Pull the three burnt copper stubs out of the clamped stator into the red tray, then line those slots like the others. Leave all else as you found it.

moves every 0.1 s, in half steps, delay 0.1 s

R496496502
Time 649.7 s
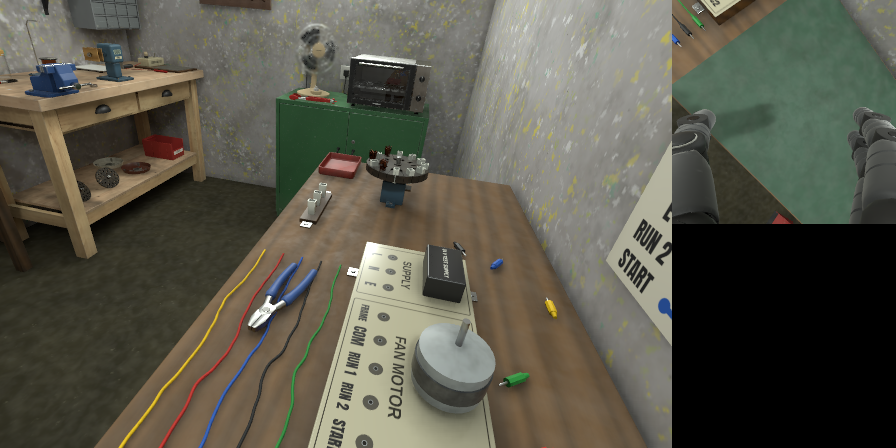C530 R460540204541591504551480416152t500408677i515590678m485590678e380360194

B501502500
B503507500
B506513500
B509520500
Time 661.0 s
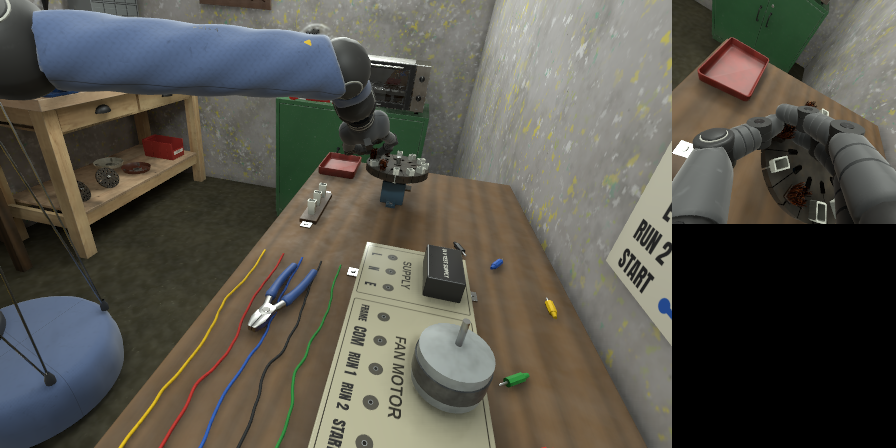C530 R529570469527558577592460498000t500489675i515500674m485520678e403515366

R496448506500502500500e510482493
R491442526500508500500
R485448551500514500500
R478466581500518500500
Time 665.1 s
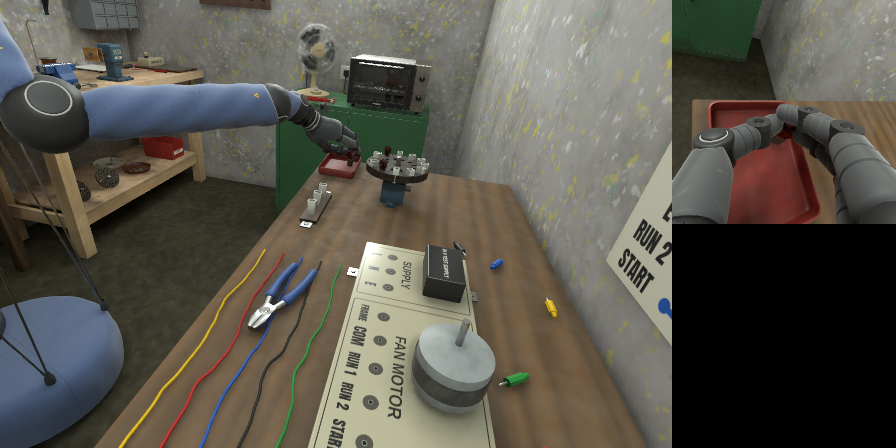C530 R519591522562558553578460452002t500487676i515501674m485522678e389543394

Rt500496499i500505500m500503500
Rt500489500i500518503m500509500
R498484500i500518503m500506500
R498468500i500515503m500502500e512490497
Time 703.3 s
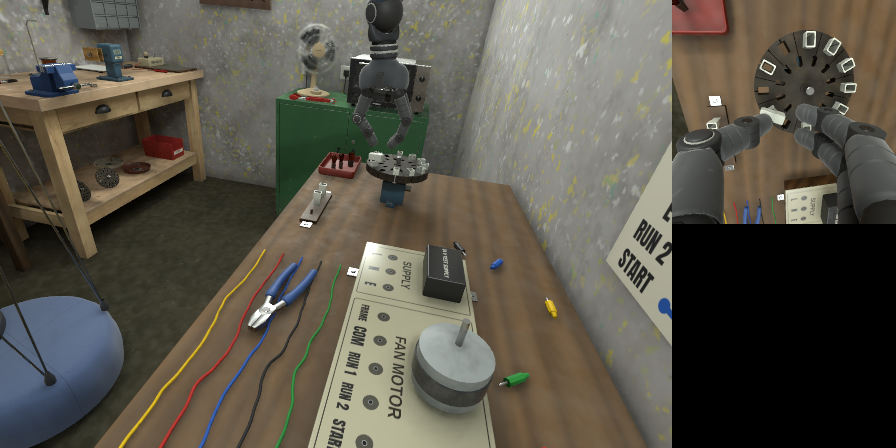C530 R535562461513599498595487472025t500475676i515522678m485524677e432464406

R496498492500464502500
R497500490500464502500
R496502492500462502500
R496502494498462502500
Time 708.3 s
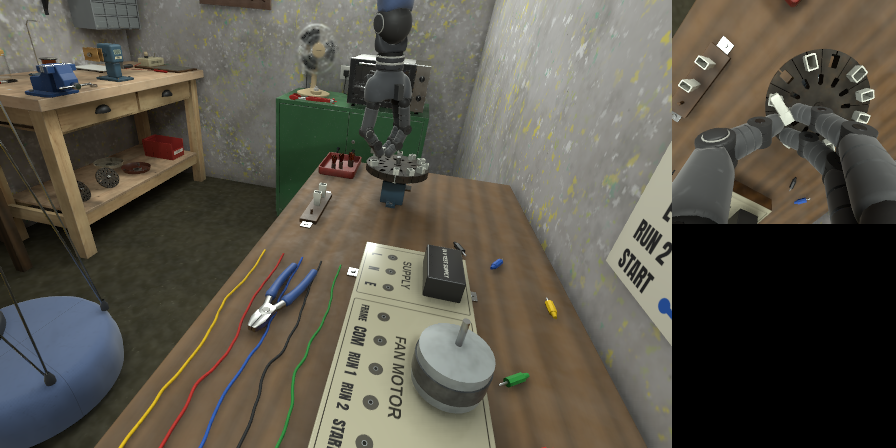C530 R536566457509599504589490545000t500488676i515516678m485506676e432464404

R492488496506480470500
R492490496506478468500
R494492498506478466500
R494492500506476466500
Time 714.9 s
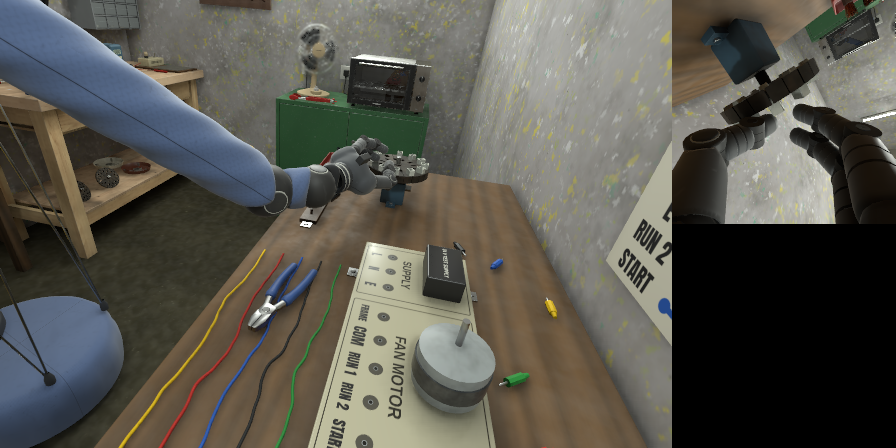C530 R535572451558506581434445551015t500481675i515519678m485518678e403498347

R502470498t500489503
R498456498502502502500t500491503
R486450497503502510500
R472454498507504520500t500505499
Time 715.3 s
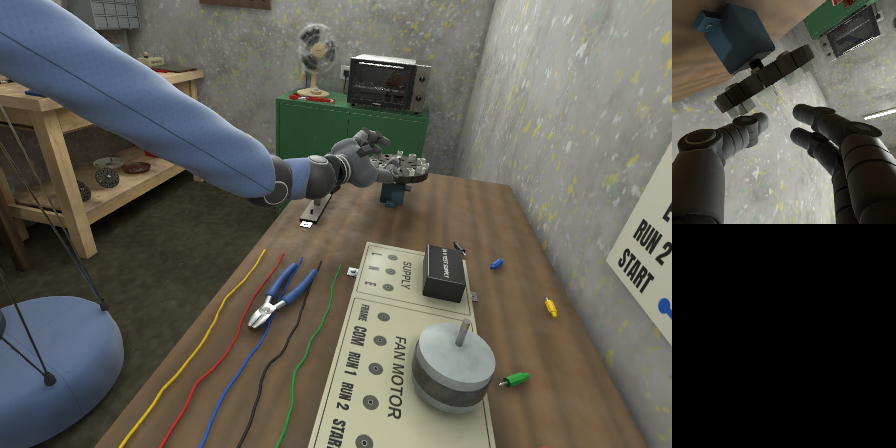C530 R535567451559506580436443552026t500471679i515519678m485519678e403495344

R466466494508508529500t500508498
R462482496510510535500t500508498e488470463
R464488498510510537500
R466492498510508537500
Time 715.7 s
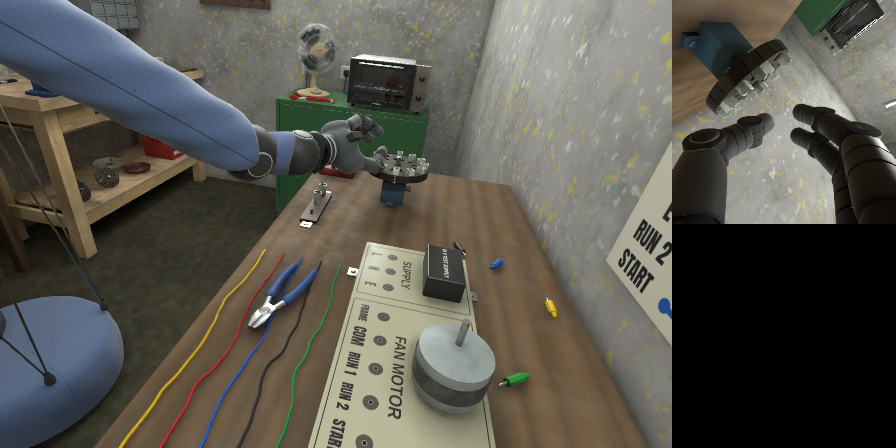C530 R528562450562514577453428551019t500478677i515519678m485519678e400487334

R466494496510508537500
R466494496510508537500
R466494496510510535500
R466494498510510535500
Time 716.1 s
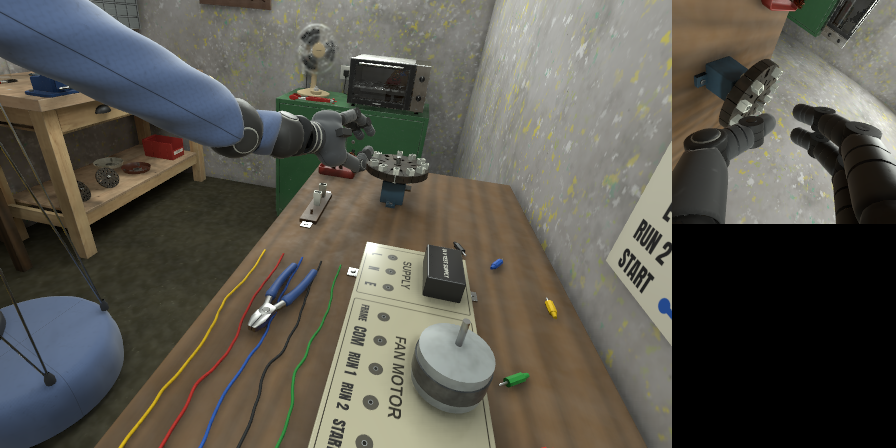C530 R522561449563524574477414547018t500479677i515519678m485519678e396482327

R466494496510508537500
R466494496510508537500
R466494496510510537500
R466496498510510537500
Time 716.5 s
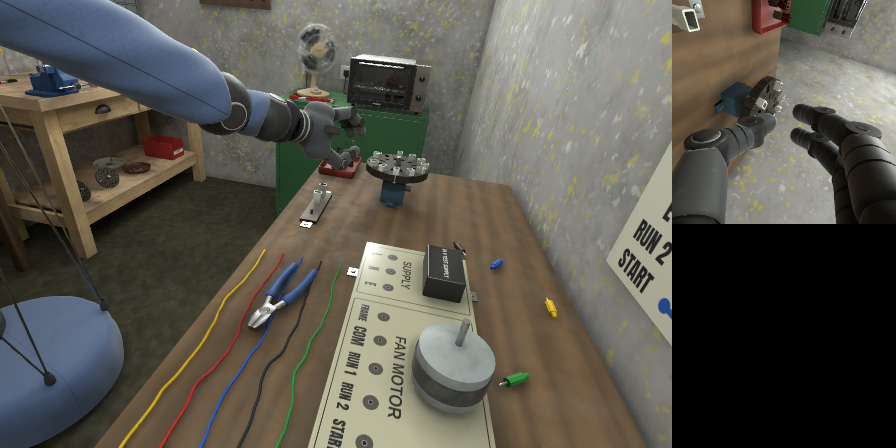C530 R515561448561534572504408540018t500479677i515519678m485519678e393478322

R466496496510508537500e495480488
R468496494510508535500e497480490
R468498496510508535500
R468502498510510537500
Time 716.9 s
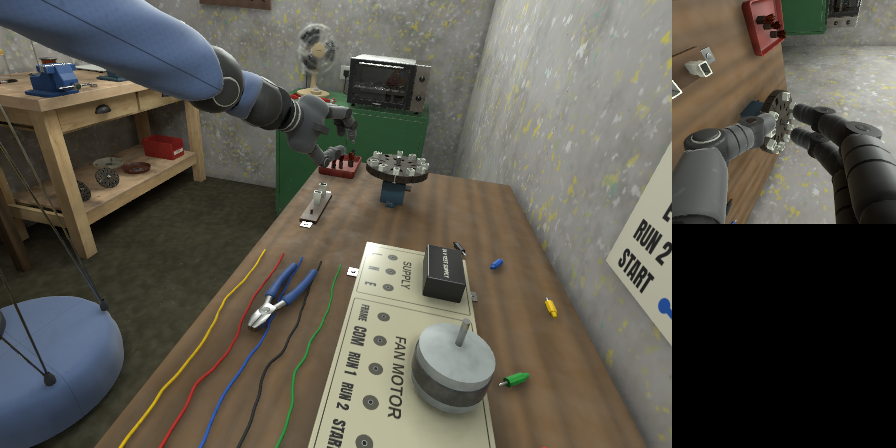C530 R508561447556543571530410531018t500479677i515519678m485519678e391474318

R468504496510510537500
R470506496510510537500
R472510496510508537500
R474514499510508537500
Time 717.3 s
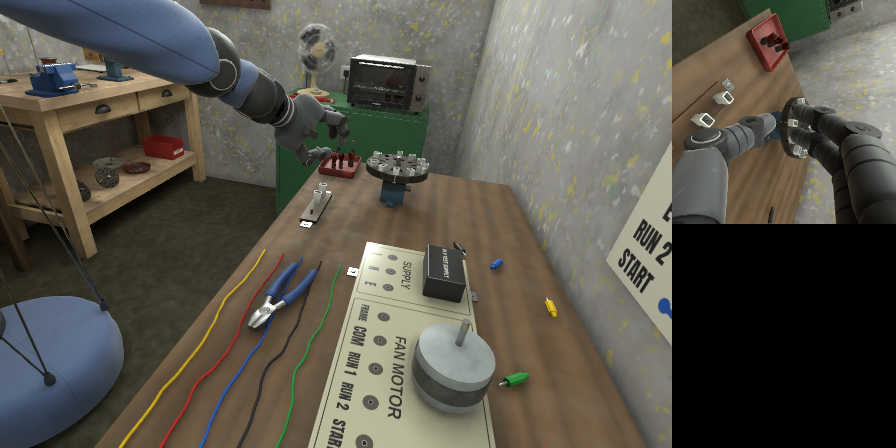C530 R502564446549551570555419520018t500479677i515519678m485519678e389472316

R476518499510508537500
R480520499510510537500
R484524499510510537500
R486526499510510537500
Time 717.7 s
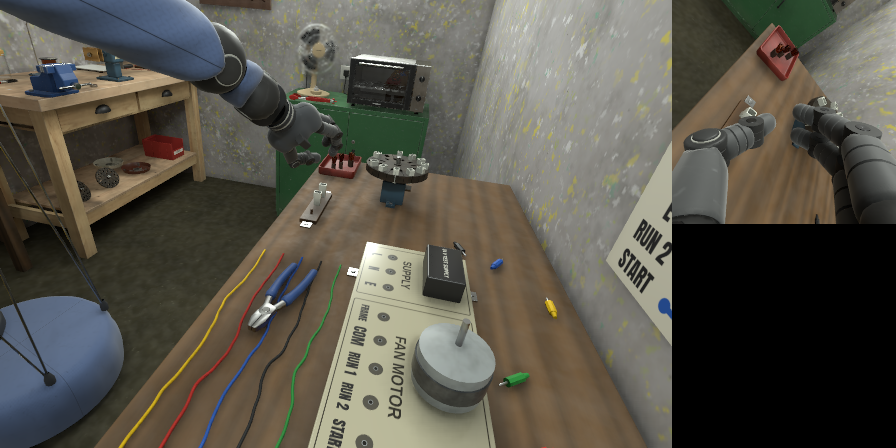C530 R498568445540557572575435509018t500479677i515519678m485519678e389473316

R490528499510508535500e515510519
R494530498508508531500
R496530502505506520500
R496522502503502512500
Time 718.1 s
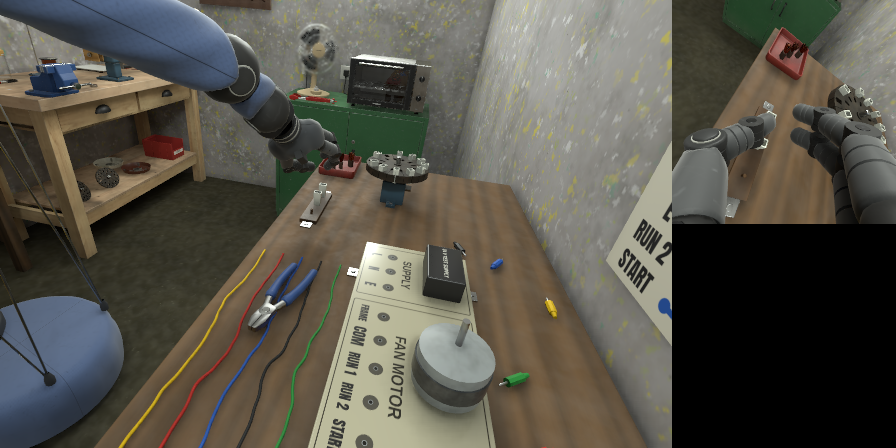C530 R496575445531560574589454500018t500479677i515519678m485519678e391474319

R498508502
hold
hold
hold
R498508500t500493499i500507500m500508500
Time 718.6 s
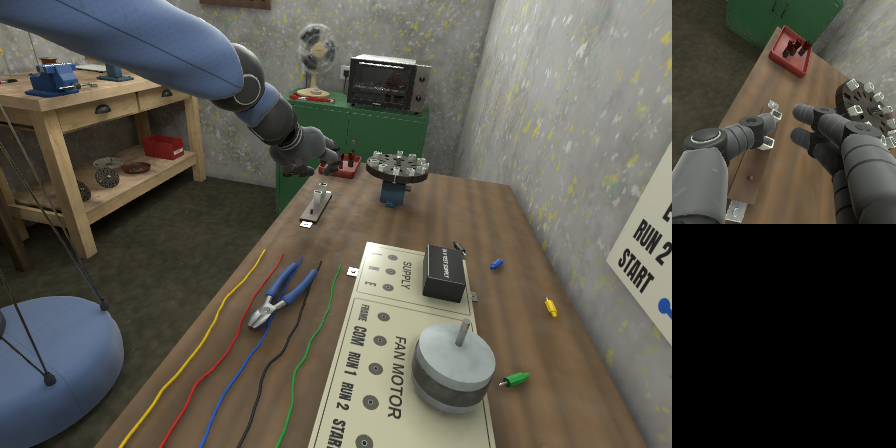C530 R496578445529560574590457499018t500479677i515519678m485519678e392476321

R498520500498502500500
R496526500t500494500i500506500
R498524502
R498518502
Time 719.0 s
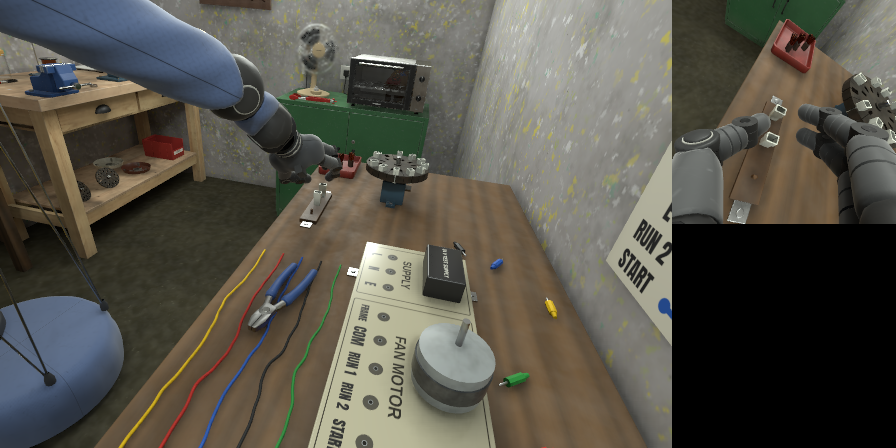C530 R496582445530561574590457499031t500472676i515526678m485526678e392478322

R498512502
hold
hold
hold
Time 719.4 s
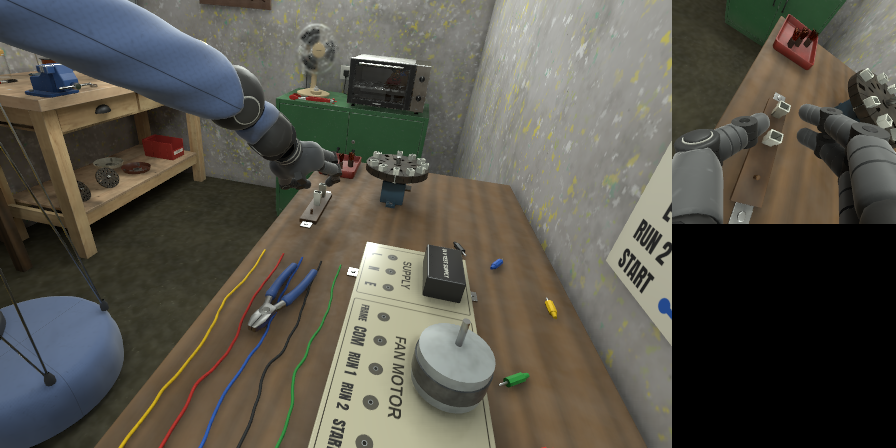C530 R496585445530561574590457499032t500472677i515526678m485527678e393480323

hold
R498508500t500505500i500496500m500497500
R498518498i500495500m500496500
R496522498t500505500i500495500m500496500
R498520498t500505500i500495500m500496500
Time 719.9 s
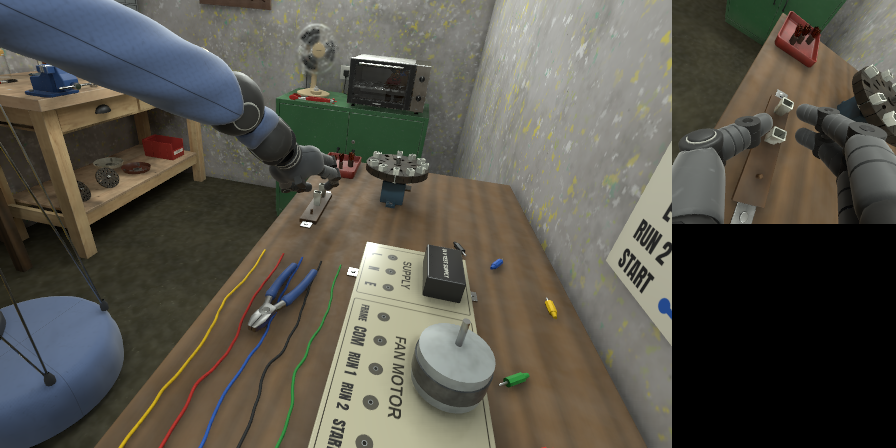C530 R496588445530561574590457499025t500476677i515523678m485524678e393481323

R498514502t500505500i500495500m500496500
R498508502t500505500i500495500m500496500e509502511
R498502502t500505500i500495500m500496500e508500508
Rt500505500i500495500m500496500
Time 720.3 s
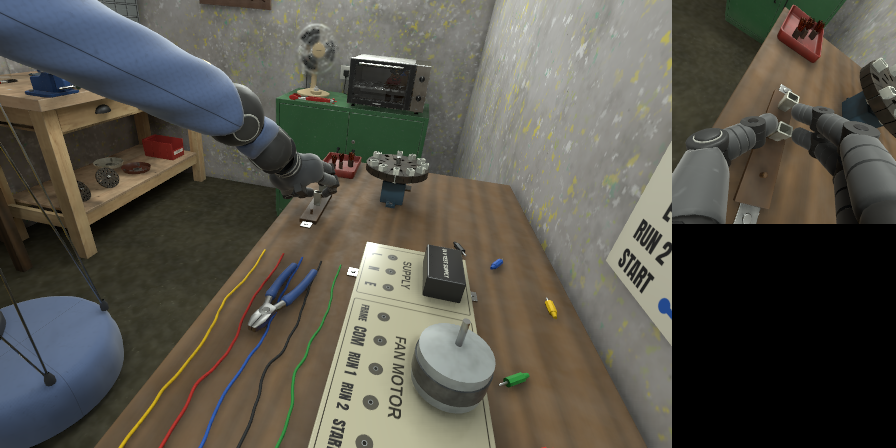C530 R496591444530561574590457499014t500482677i515517678m485520678e393482324

R496498502t500501500i500495500m500501500
Ri500495500m500501500
Ri500494500
Rt500501500i500498500
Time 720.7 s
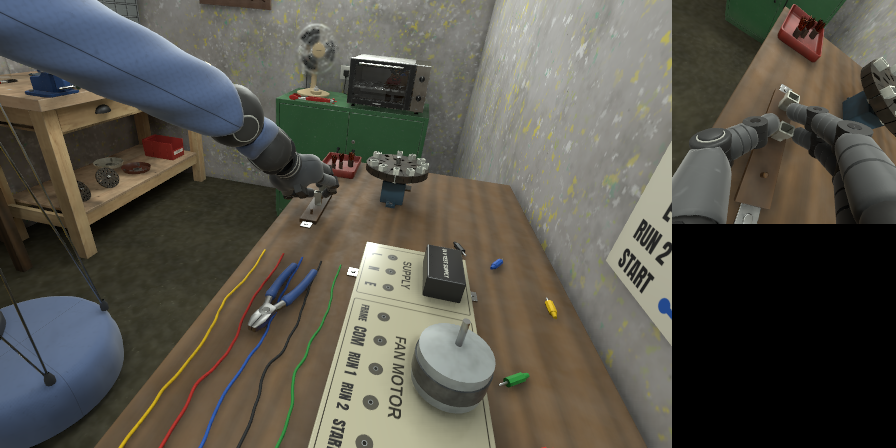C530 R496591444530561574590457499010t500483677i515511678m485520678e394482325

Rt500504499i500499499m500497499
R498494500t500507497i500498498m500495498
R498484500t500508497i500496498m500493498
R496470502
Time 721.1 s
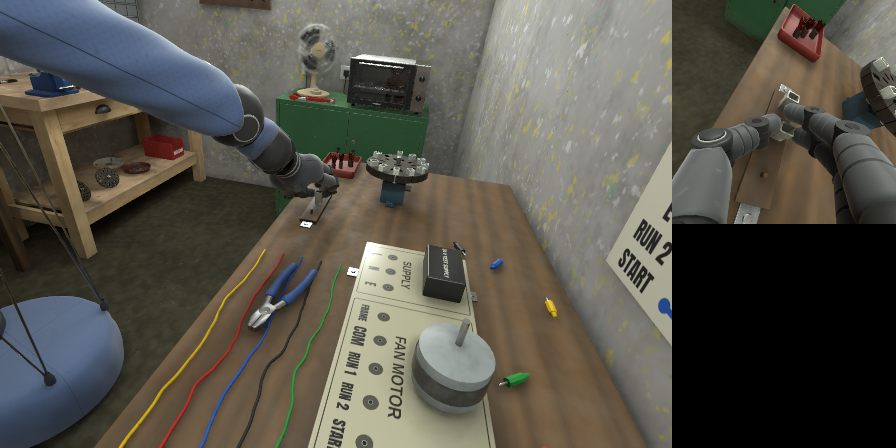C530 R496591444530561574590457499006t500486676i515508677m485520678e394482324

R496454502m500493498
R498440502m500492497
R504424502498498500500m500491497
R507412510
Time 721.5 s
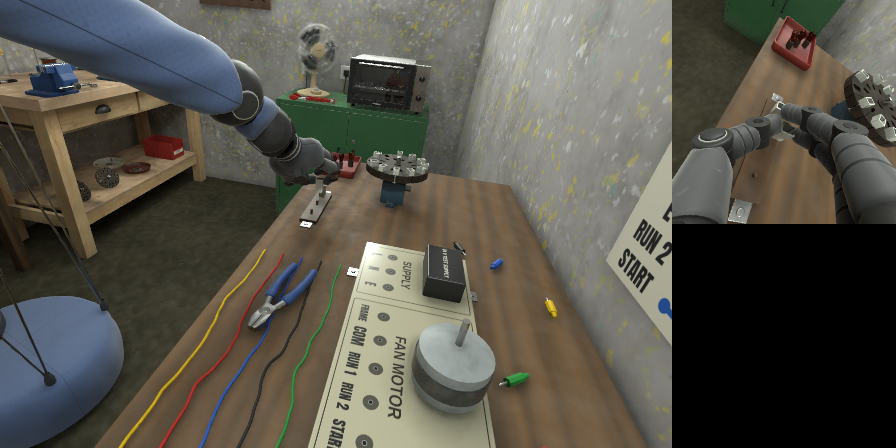C530 R496581445530561573590457499004t500487676i515506676m485520678e392478322

R523404521e516468505
R538412534e531474524
R559436549498498500500
R573464560
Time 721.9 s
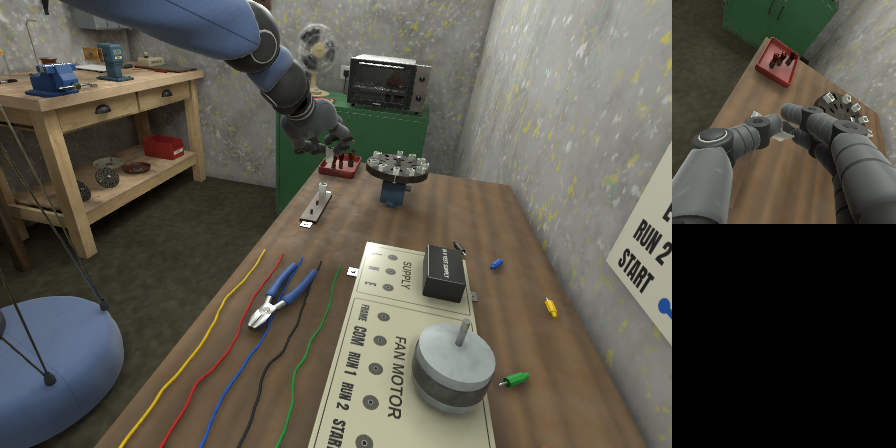C530 R503564450529561573590457500004t500487676i515505676m485520678e395472322

R579484564498498502500
R577492562e563512592
R569496558498498500500e553508587
R559498549e544508579
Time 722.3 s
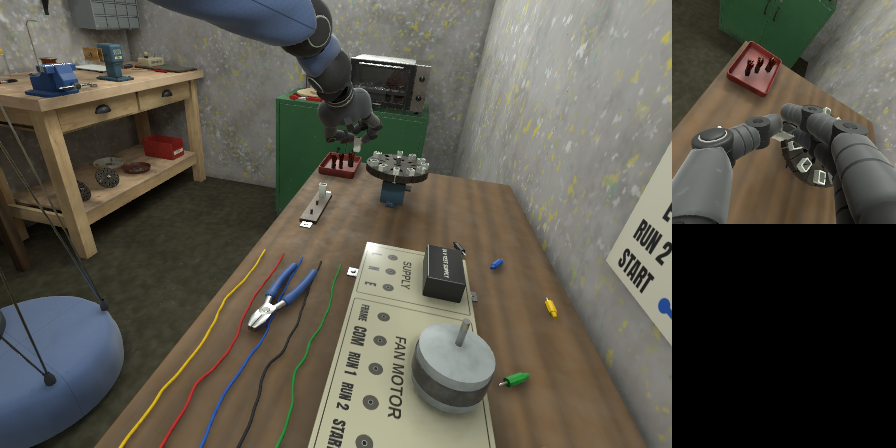C530 R520561462527562573591458502004t500487676i515505676m485520678e407473338

R546506539
R533516528
R515526515
R504524504
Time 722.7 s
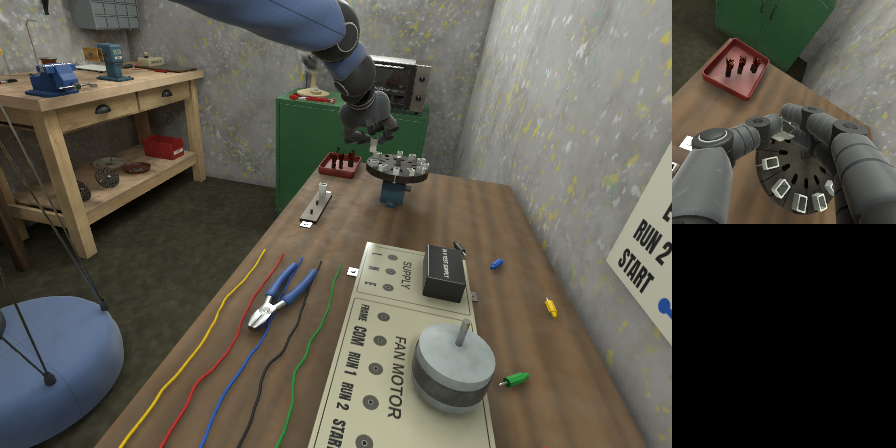C530 R529564469527562573591458503004t500487676i515505676m485520678e414475351

R498514500
hold
hold
hold
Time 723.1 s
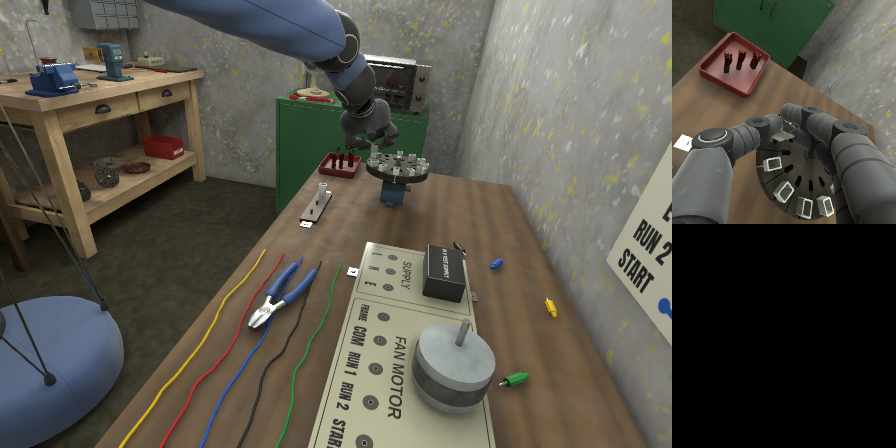C530 R530567469527563573591458502004t500487676i515505676m485520678e415477353

R496498502
R494500500
R492502498500502500500
R494500498502502500500
R496502500
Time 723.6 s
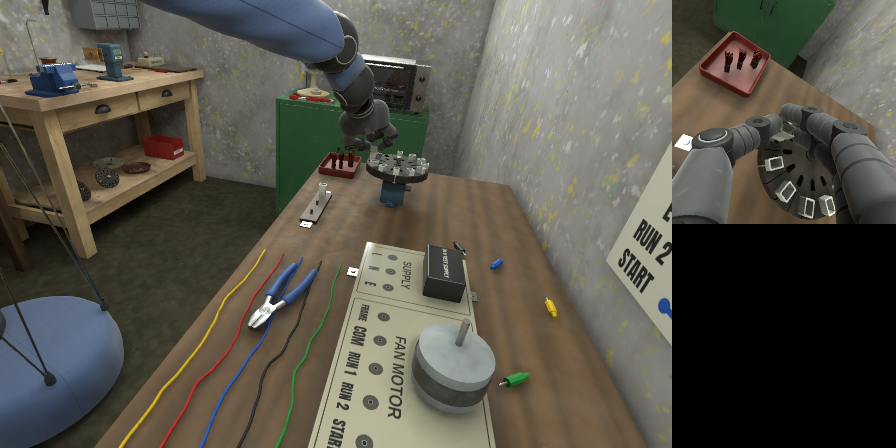C530 R529568469528563573591458502004t500487676i515505676m485520678e414478352

R498504502
R498506502
R496506502
R496506502500502498500
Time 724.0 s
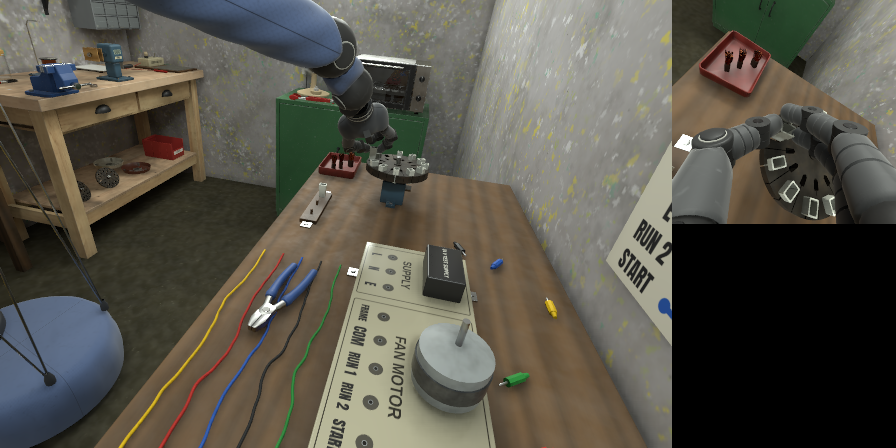C530 R529569469528562573591458501004t500487676i515505676m485520678e414479353

R496506502
R496506500
R498504500
R498504502
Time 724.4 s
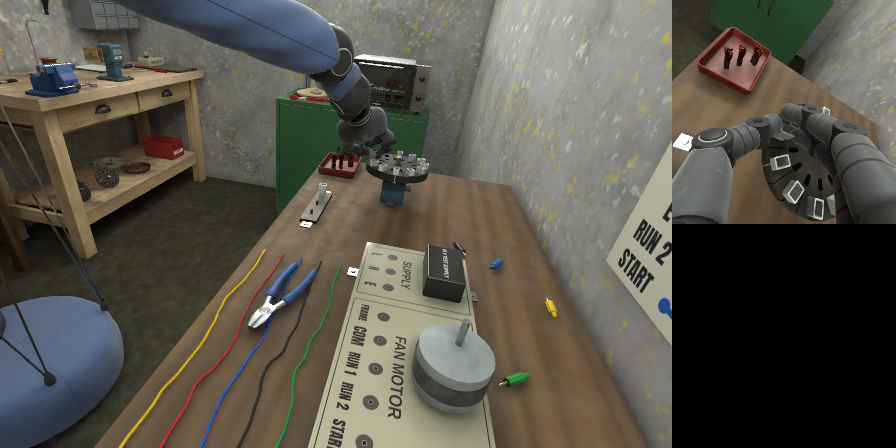C530 R529572469529562573590457500004t500487676i515505676m485520678e414480352

R498504502
R496504502
R496500500
hold
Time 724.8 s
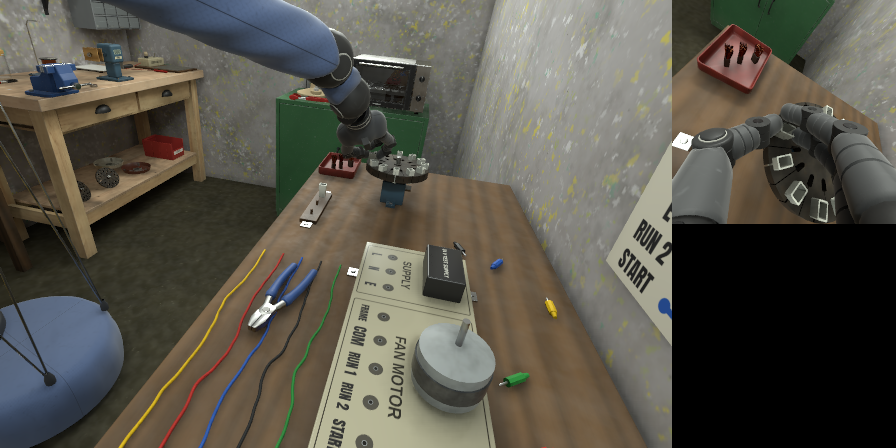C530 R529573469529562573590457500004t500487676i515505676m485520678e414481353

R498496500
hold
R498498502t500502499m500495499
R498500502t500501500m500499500
